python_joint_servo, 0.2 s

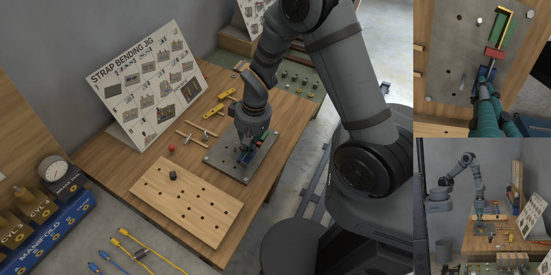R joints -65 99 40 126 -3 17 2, 375 -27 45, 0 1 -100, -67 -74 0, 7. Torso joints 863. Base. Camera 298 487 741, 25 -58 -77, -93 -37 -2
arm.servo_j([-1.131, 1.732, 0.699, 2.196, -0.058, 0.293, 0.043])
arm.gripper.move(0.007)
torso.move(0.863)
base.move(0.000, 0.000, 0.000)

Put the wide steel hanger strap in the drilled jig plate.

arm.servo_j([-1.132, 1.734, 0.705, 2.195, -0.056, 0.286, 0.044])
arm.gripper.move(0.000)
